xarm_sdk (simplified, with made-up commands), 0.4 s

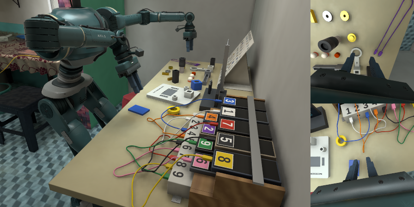R 403 -158 140, 42 0 -91, 1 -100 0, 24. L 432 625 133, 9 -1 -100, 18 98 0, 44. Base. Camera 772 -932 503, -32 84 -45, 93 36 1
right.set_servo_cartesian([403.5, -157.8, 140.3, 179.9, -24.9, 0.6])
right.set_gripper_position(188)
left.set_servo_cartesian([431.7, 624.6, 133.4, 179.8, 5.1, 169.4])
left.set_gripper_position(339)
base.move(0.0, 0.0, 0.0)

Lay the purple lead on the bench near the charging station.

right.set_servo_cartesian([404.0, -157.6, 139.9, 179.9, -24.8, 0.6])
left.set_servo_cartesian([432.3, 624.8, 132.9, 179.8, 5.0, 169.4])
base.move(-15.7, 43.6, 1.5)
